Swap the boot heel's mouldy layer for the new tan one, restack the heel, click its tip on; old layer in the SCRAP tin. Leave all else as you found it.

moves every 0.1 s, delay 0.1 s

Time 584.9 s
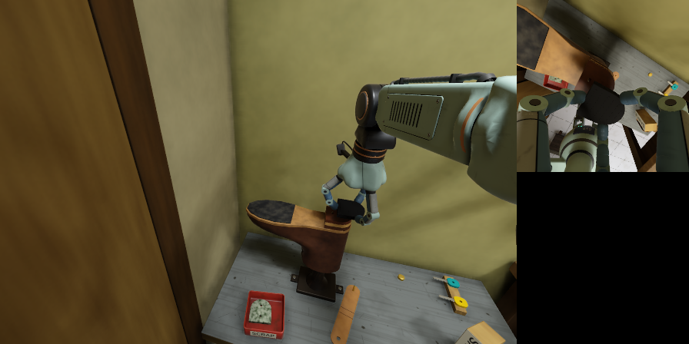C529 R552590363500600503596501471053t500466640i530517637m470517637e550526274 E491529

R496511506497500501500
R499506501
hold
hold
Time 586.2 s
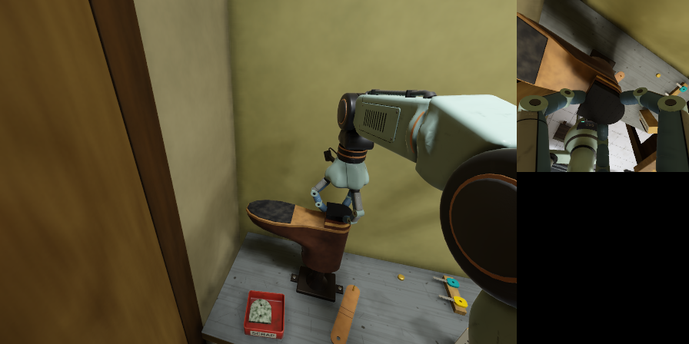C529 R551595365499600501596501472053t500466640i530517637m470517637e550528278 E491529

R500502500
hold
hold
R500503500t500519491i477487488m524487488
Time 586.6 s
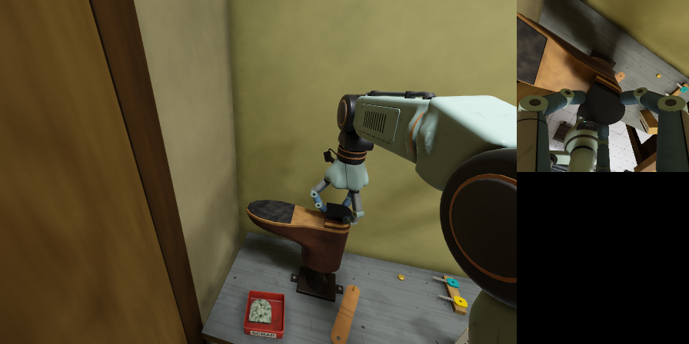C529 R550595365499600501596501472052t500466639i530517637m471518637e550528278 E491529

R500505500t500521489i474485486m526486486
R500507500t500521489
R500510500t500521490
R500512500
R500514500t500519493i474485486m525485486
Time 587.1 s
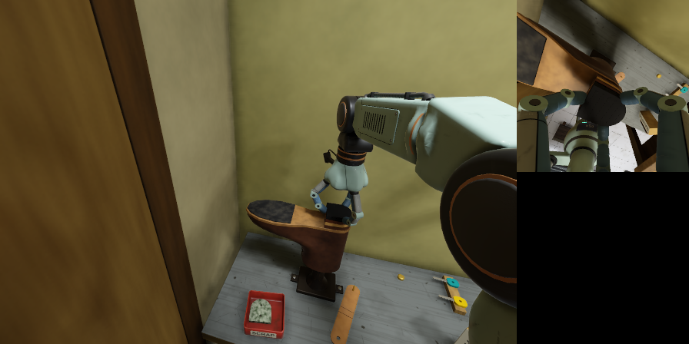C529 R550596365499600501596501472051t500467638i530517636m471517636e550528278 E491529

R500517501
R500518501
R500518501
hold
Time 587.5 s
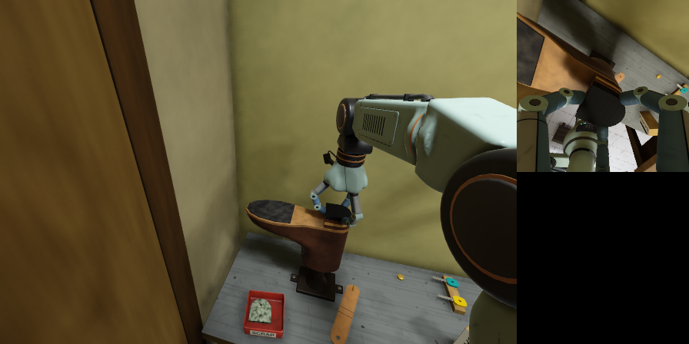C529 R551597366499600502596501472051t500465638i530516634m471516633e550528278 E491529

R499513501
R499508501
R499503501
R499499501
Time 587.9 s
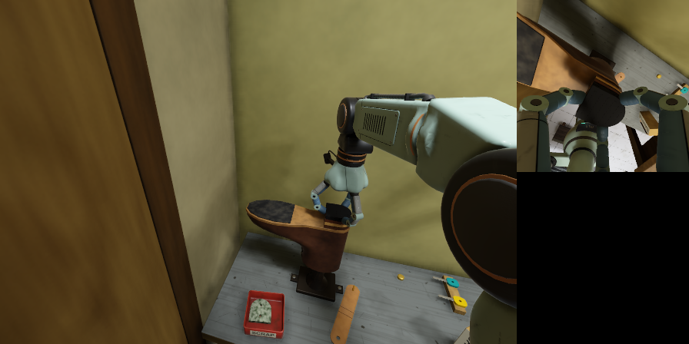C529 R550596365499600501596501472052t500466639i530516635m471516635e550528278 E491529

R500498501
R500497501
hold
Rt500520491m526485485
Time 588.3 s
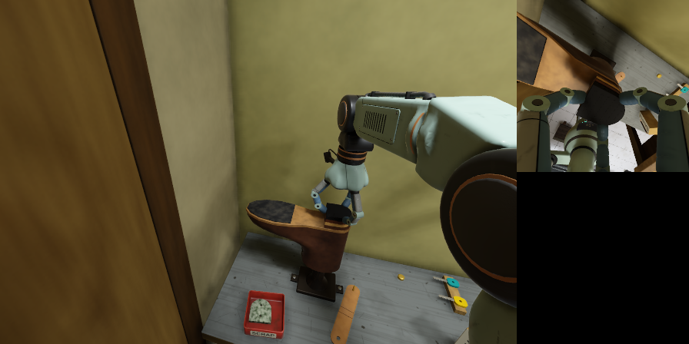C529 R550595365499600501596501472052t500467640i529517636m470517636e550528278 E491529

R500498500
hold
Rt500514495i480488490m521488490
R500499500t500505499i492496498m508496498
R500500500t500499501i500500501m499500501
R500501500t500497503i502501504m498501504
Rt500495505i504502506m496502506
Rt500494504i505503507m495503507
R500500500t500496501i504502504
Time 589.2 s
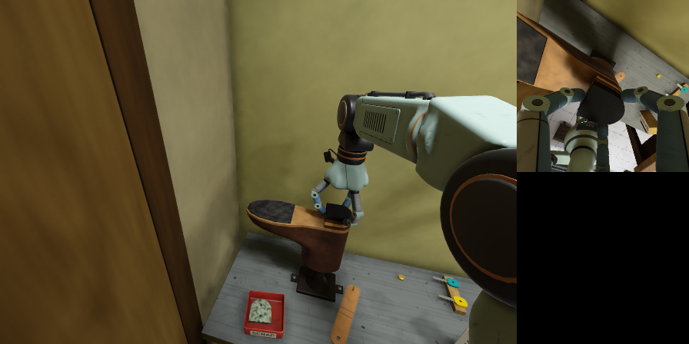C529 R550596365499600501596501472065t500460645i535520644m464520644e550528278 E491529

R500493500i502501501m499501501
R500486499501500500500t500498501i503502502m497502502
R500483496505500500500t500488502i510506502m491506502
R500482491511500500500
